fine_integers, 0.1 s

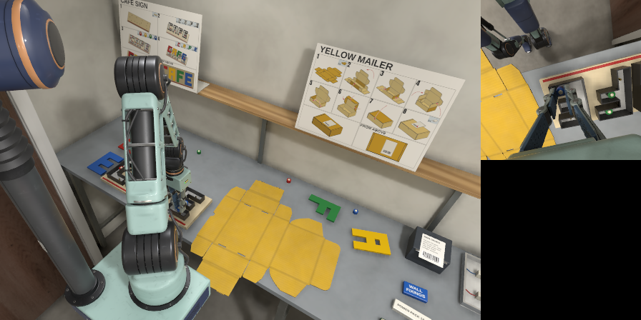R 340 215 860, -1 -1 -100, -1 100 -1, 19. Base. Camera -203 -332 1760, 66 36 -66, 52 -85 5
33977,21537,85992,99,-31307,196,1870,0,0,0

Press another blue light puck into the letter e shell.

33962,21681,85865,100,-31312,115,885,1,16,0
